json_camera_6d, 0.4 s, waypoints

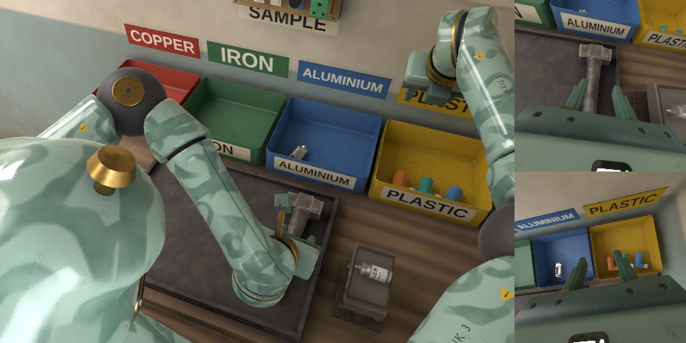R 316 -139 715, 16 18 97, 95 23 -20, 49. L 73 121 716, 31 -7 95, 90 34 -27, 46. Base. Camera 711, 0 -65 -76
{"right": {"position": [0.316, -0.139, 0.715], "rotation": [0.260, -0.956, 0.137, 0.952, 0.230, -0.201], "gripper": 0.049}, "left": {"position": [0.073, 0.121, 0.716], "rotation": [0.306, -0.936, -0.171, 0.898, 0.344, -0.273], "gripper": 0.046}, "base": [0.000, 0.000, 0.000]}

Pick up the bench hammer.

{"right": {"position": [0.316, -0.139, 0.715], "rotation": [0.260, -0.956, 0.137, 0.952, 0.230, -0.201], "gripper": 0.049}, "left": {"position": [0.066, 0.120, 0.723], "rotation": [0.236, -0.957, -0.169, 0.935, 0.271, -0.229], "gripper": 0.046}, "base": [0.000, 0.000, 0.000]}
